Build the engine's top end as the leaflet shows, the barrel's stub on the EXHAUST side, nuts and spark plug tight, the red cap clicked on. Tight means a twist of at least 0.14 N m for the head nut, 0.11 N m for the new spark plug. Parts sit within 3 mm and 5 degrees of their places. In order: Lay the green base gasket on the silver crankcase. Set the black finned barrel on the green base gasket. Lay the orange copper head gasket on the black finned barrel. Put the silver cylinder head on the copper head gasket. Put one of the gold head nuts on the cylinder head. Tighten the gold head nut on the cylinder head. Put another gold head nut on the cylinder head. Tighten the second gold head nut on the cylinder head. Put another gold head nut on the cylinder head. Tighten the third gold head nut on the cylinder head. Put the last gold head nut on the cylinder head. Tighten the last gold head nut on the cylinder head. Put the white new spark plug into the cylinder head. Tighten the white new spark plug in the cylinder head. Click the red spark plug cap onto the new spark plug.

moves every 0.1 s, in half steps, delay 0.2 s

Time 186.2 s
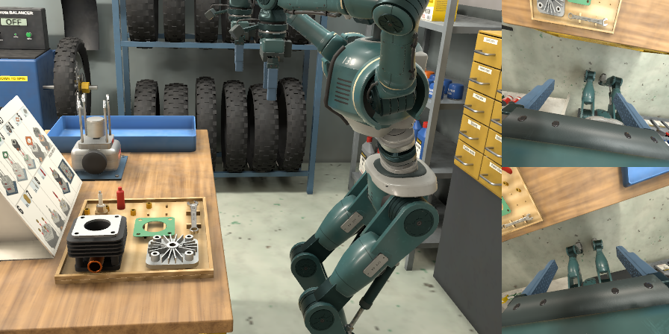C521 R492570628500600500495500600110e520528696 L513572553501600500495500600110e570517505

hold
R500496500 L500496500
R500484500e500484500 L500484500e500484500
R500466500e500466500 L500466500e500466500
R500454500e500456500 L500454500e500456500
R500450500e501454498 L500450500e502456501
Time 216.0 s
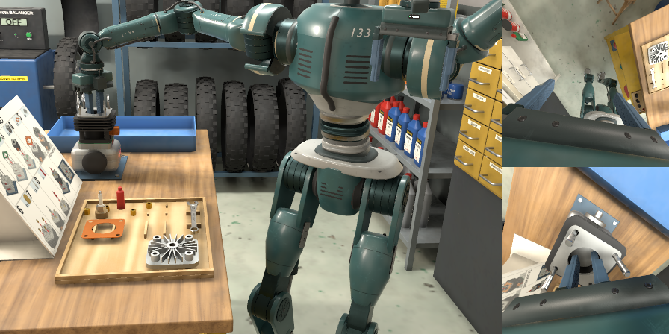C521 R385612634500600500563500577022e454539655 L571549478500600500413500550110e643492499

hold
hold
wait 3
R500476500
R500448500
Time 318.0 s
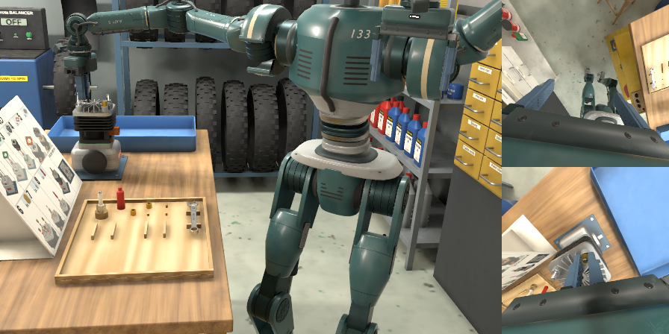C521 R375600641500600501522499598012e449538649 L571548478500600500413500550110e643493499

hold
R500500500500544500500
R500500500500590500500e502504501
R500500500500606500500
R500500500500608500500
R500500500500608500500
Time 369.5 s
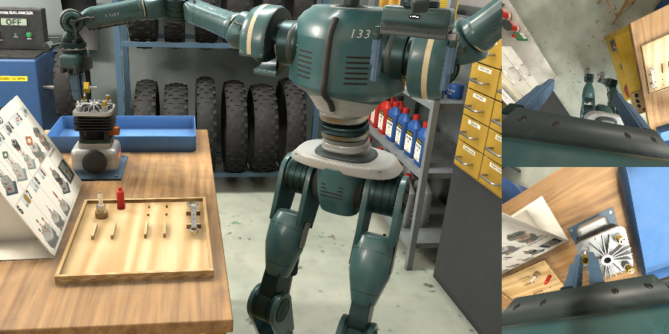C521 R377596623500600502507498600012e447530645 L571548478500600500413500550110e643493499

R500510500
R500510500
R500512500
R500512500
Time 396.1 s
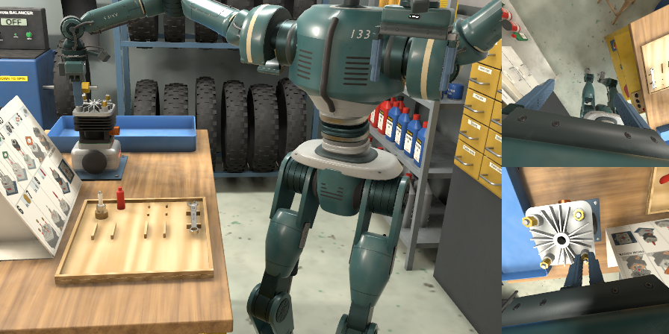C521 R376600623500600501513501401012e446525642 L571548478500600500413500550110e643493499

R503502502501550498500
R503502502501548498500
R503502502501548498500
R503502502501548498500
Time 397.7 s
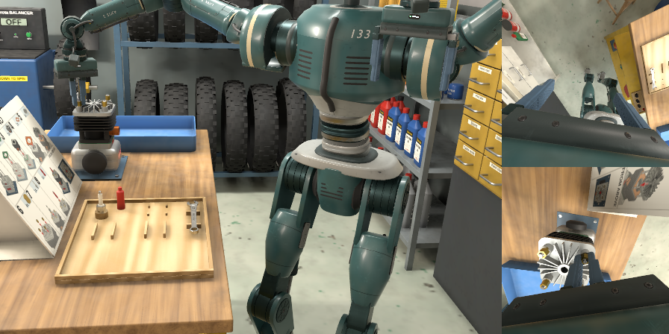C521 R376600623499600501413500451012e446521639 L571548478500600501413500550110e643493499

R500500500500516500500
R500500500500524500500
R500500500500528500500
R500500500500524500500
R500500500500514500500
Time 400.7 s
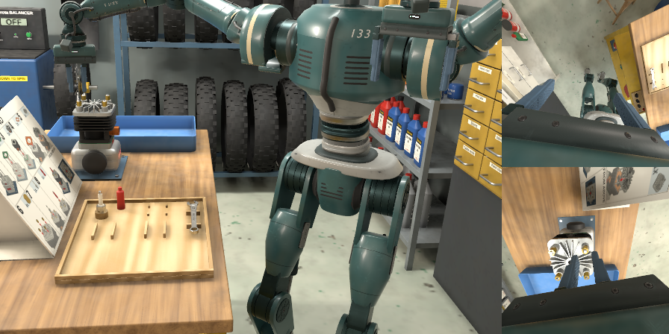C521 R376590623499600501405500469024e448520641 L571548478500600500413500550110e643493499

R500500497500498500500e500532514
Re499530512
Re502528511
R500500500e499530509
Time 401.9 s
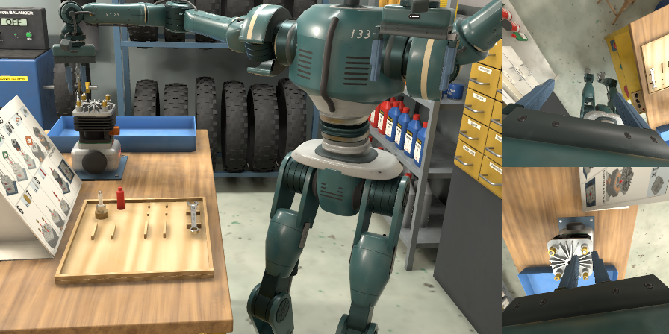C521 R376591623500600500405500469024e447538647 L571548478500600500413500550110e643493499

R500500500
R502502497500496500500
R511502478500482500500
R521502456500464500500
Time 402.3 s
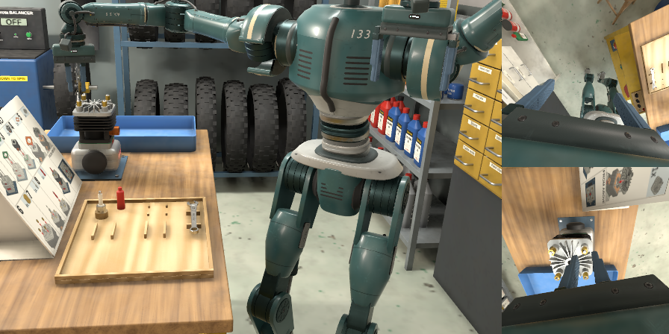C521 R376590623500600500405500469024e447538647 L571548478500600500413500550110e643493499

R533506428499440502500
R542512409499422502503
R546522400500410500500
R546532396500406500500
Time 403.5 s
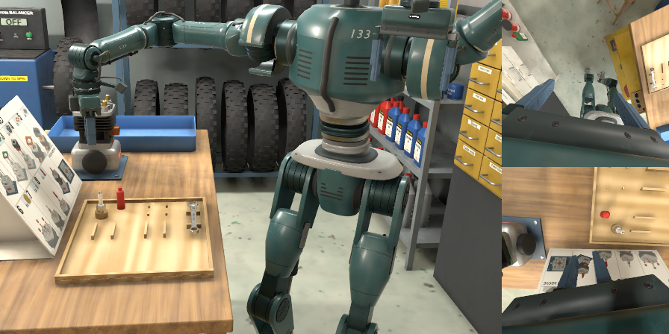C521 R399612571499600500539500408027e438547634 L571548478500600500413500550110e643493499

R535556426498424499500e485532445
R525542440499440502500
R518530461499460502500
R511518478500476500500
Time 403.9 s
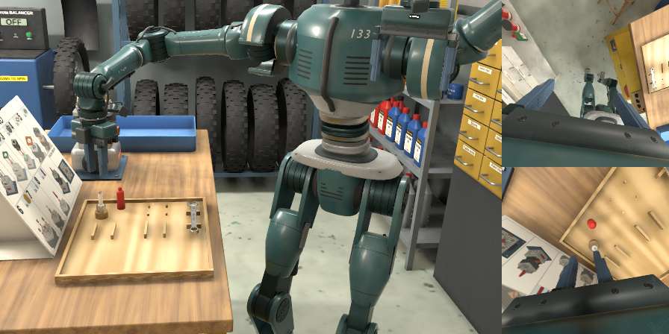C521 R408627552500600500589500455030e434556622 L571548478500600500413500550110e643493499

R505510489500486500500
R503506492500492500500
hold
hold
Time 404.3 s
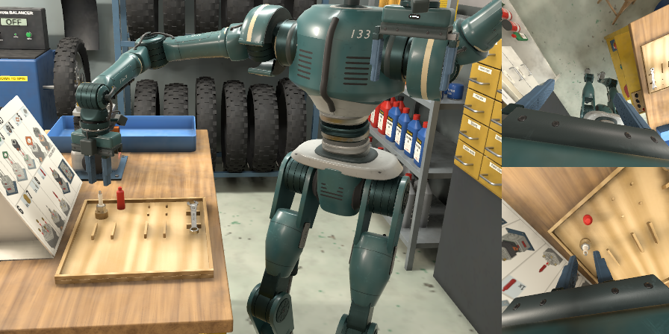C521 R410630547500600500596500471030e433559616 L571548478500600500413500550110e643493499

hold
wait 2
R498524499500512500500
R497548500500522500500
R497560500500518500500
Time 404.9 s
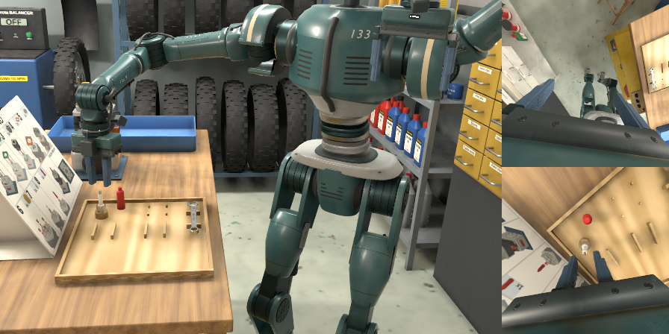C521 R410631547500600500596500472030e433560616 L571548478500600500413500550110e643493499

R498558499500510500500
R500546500
R500532500
R500520500
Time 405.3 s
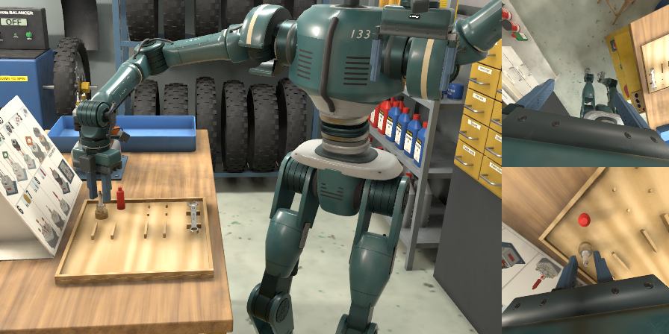C521 R410642547500600500592500460030e433564613 L571548478500600500413500550110e643493499

R500510500
hold
R500500500500500500470
hold
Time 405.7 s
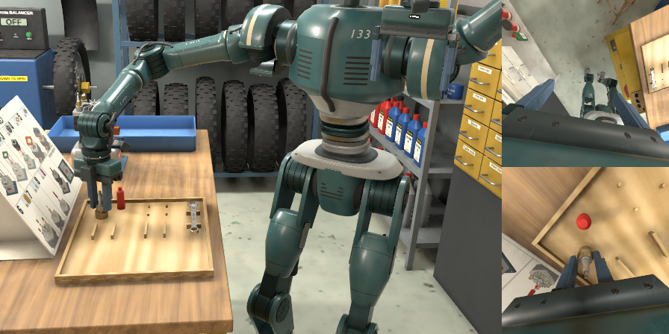C521 R409647547500600500592500460030e434566612 L571548478500600500413500550110e643493499

hold
hold
hold
hold
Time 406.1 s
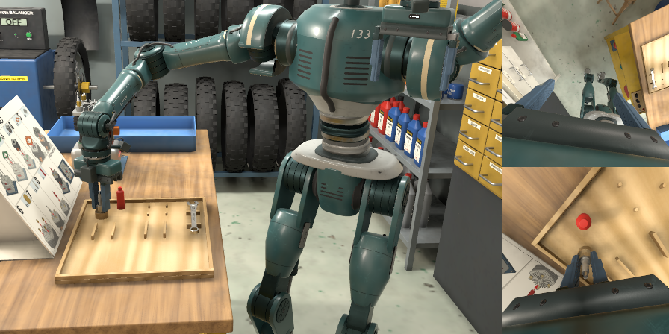C521 R409647547500600500592500460020e434566612 L571548478500600500413500550110e643493499

R500476500
R499450502500498500500
R496424512500492500500
R493412527500482500500
R484410550500468500500
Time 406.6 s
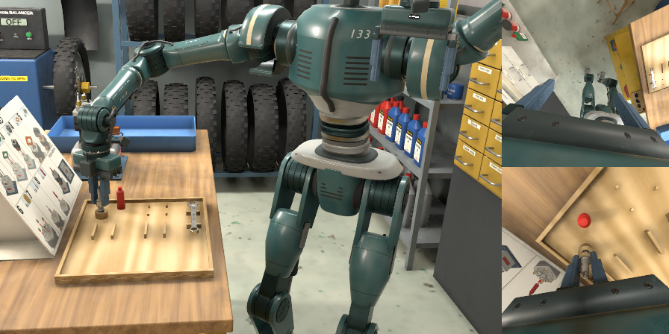C521 R409642547500600500592500461020e433564614 L571548478500600500413500550110e643493499

R478420570498454499500
R473428584498442499500
R472434593500436500500
R471436594500434500500
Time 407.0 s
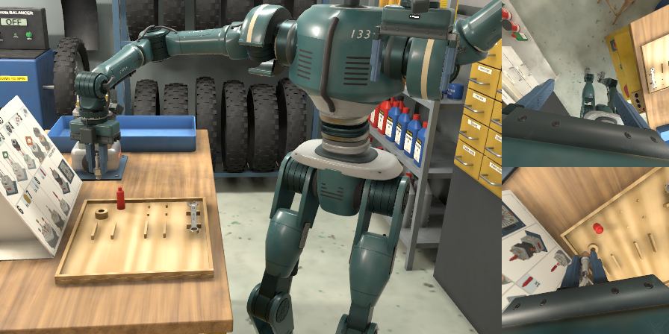C521 R406623557500600500598500483020e435554625 L571548478500600501413500550110e643493499

R469436596500434500500
R469434596500434500500
R469436596500434500500
R471438597502434501500e533478543
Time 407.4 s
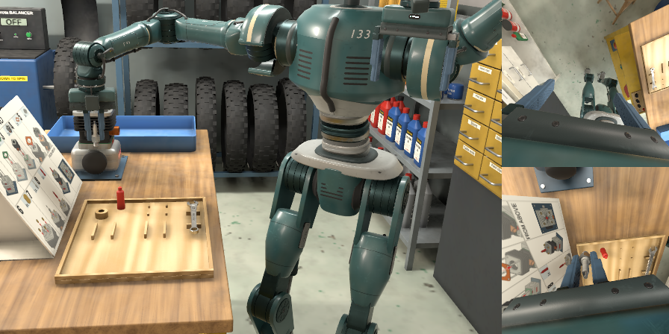C521 R400609578500600499595500531020e441544639 L571548478500600501413500550110e643493499

R470438599502434501500
R469444600500432500500
R466452603500432500500
R465468605502432501500
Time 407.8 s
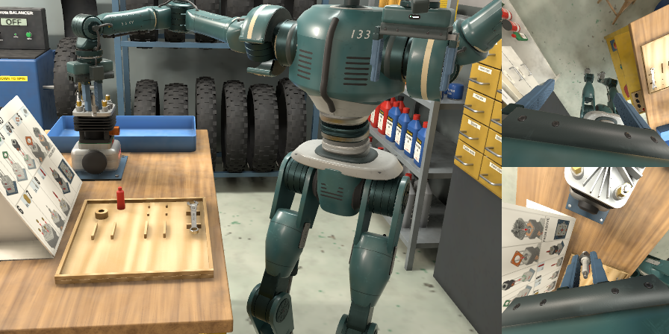C521 R394595599500600500569500572020e449538649 L571548478500600501413500550110e643493499

R467480606502434501500
R472494593502444501500
R475506573502456501500
R485516543502472501500
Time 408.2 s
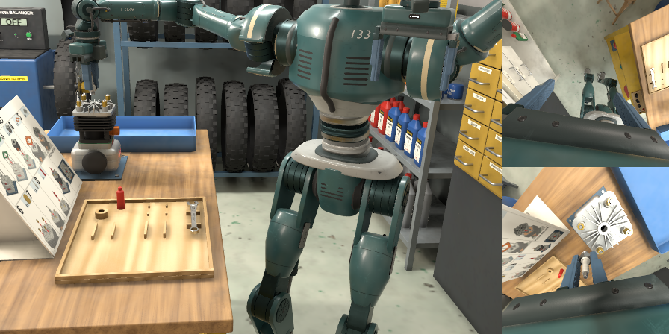C521 R387587622501600500526500596020e454534654 L571548478500600500413500550110e643493499

R493518520502486501500
R498514506
R499508502
hold
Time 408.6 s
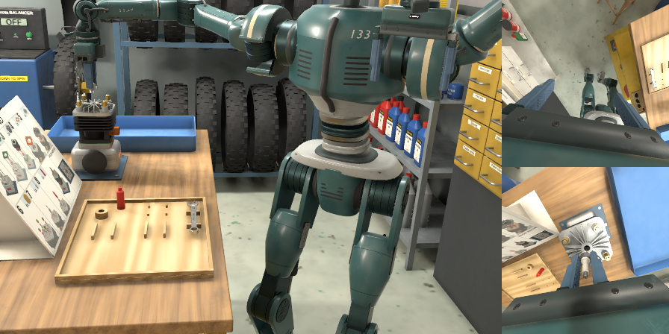C521 R384590633500600501504499600020e455534655 L571548478500600500413500550110e643493499

R500502500
hold
hold
hold
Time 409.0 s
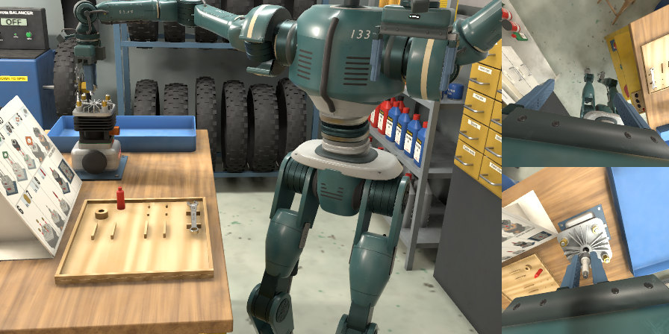C521 R384591633500600501504499600020e455534655 L571548478500600500413500550110e643493499

R501502498
R503506500
R502508501
R502510501
R502510501
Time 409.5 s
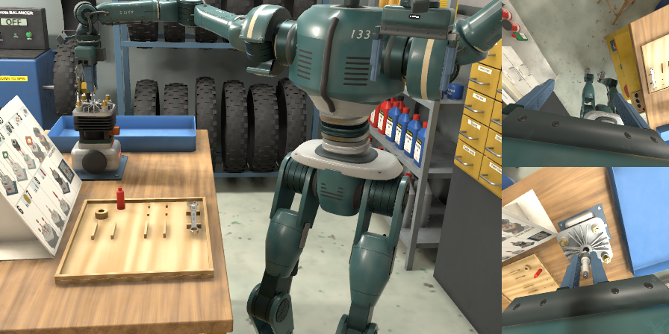C521 R384591633500600501503499600020e455534655 L571548478500600500413500550110e643493499

R502510501
R500510500e499510502
R500510500
R501510498
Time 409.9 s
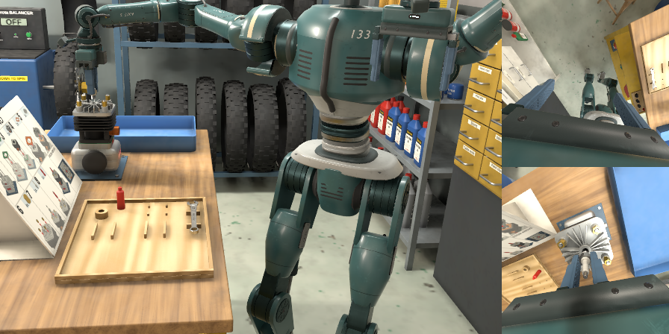C521 R384594633500600501504499600020e455534655 L571548478500600500413500550110e643493499

R500510500
R500510500
R500512500
R500510500
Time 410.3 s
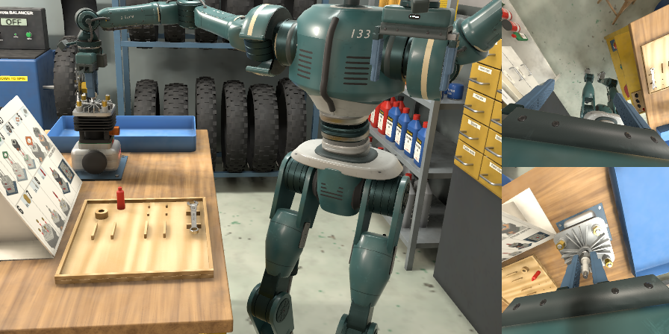C521 R384596633500600501504499600020e455536656 L571548478500600500413500550110e643493499

R500510500
R500510500
R498512499
R500500500
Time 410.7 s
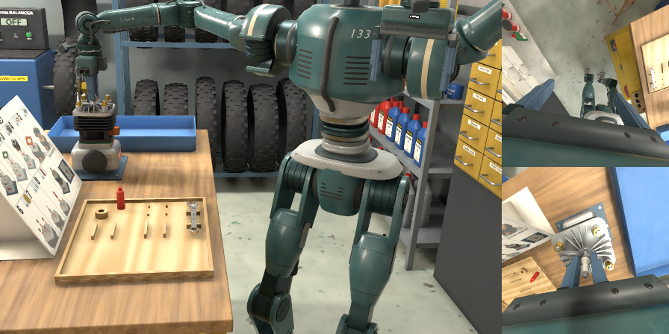C521 R385598633500600501504499600020e455536656 L571548478500600500413500550110e643493499

hold
hold
hold
hold
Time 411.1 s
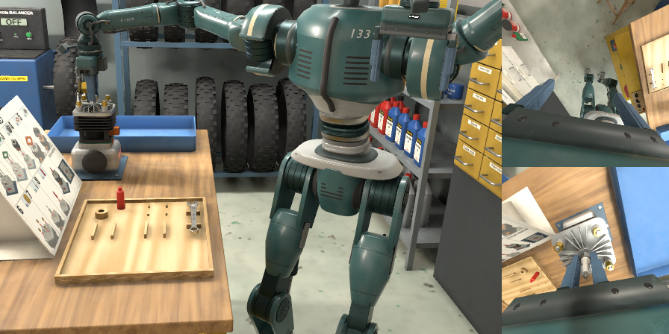C521 R385598633500600501504499600020e455536656 L571548478500600500413500550110e643493499

hold
R498500499500546500500
R500502500500594500500
R500502500500610500500
R500502500500612500500e500498500
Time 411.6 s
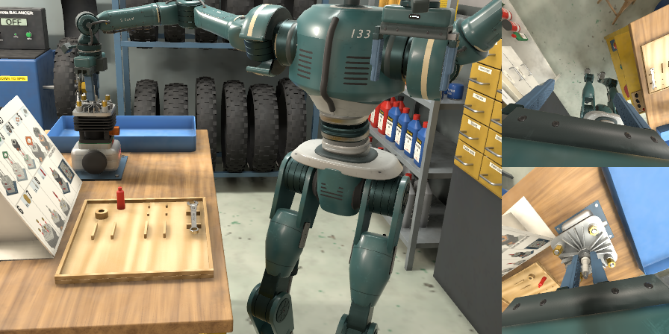C521 R385598633500600501527499596020e455535655 L571548478500600500413500550110e643493499

R500502500500612500500
R502502501500612500500
R502502501502612501500
R502502501502612501500e500498500
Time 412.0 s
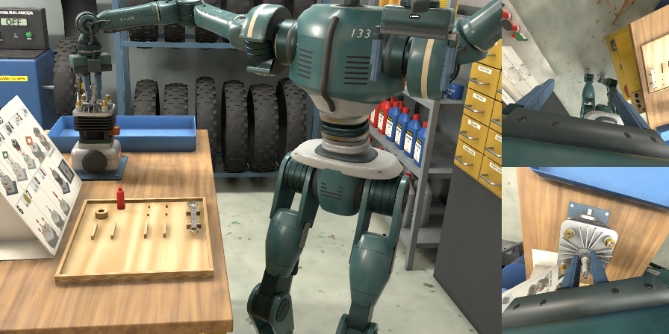C521 R385598633500600501589499545020e455534655 L571548478500600500413500550110e643493499

R502502501500612500500
R503504500500612500500
R503504500503612500500
R503504500501612498500e497498498
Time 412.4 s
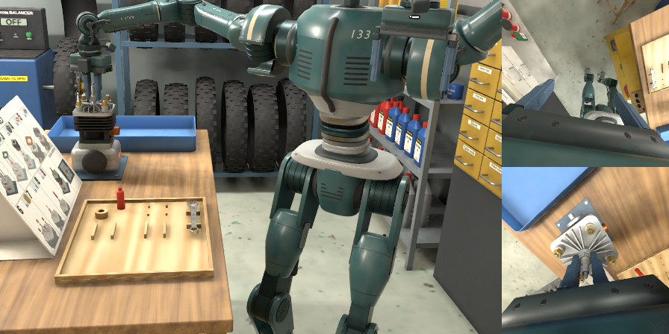C521 R385598633500600501593500463020e455533655 L571548478500600501413500550110e643493499

R503504500500612500500
R503504500501614498500
R503504500501612498500
R504504498501612498500
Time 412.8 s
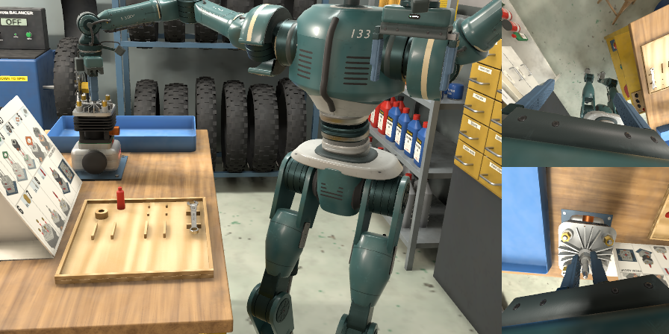C521 R385598633500600501535501406020e456531655 L571548478500600500413500550110e643493499

R504504498501612498500e500494497
R504504498501612498500
R501504498501612498500
R501504498501612498500e498496496
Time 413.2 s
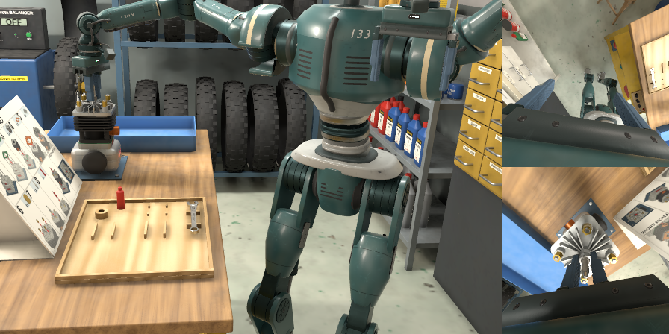C521 R385598633499600501453501412020e455529654 L571548478500600500413500550110e643493499

R501504498501612498500
R501504498501612498500
R501504498501612498500
R501504498501612498500e497492493
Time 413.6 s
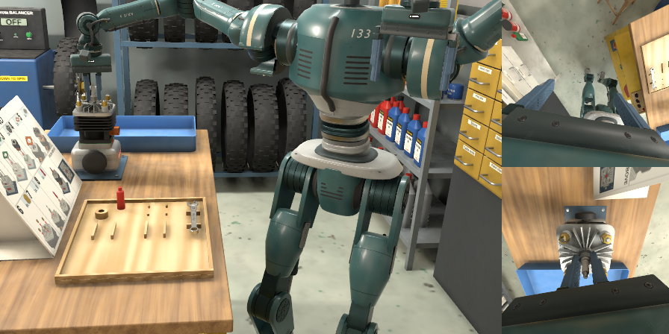C521 R385598633499600501403500476020e455528653 L571548478500600500413500550110e643493499

R501504498501612498500
R501506498501602498510
R501506498501542498500
R501504498500476497500
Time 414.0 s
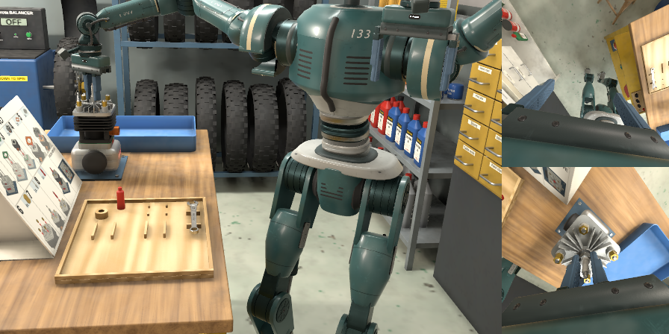C521 R384598633500600501417499555020e455525652 L571548478500600500413500550110e643493499

R500500500498424499500e501516508
R502498501499396502500
R503500500499384502500
R500500500500384500500
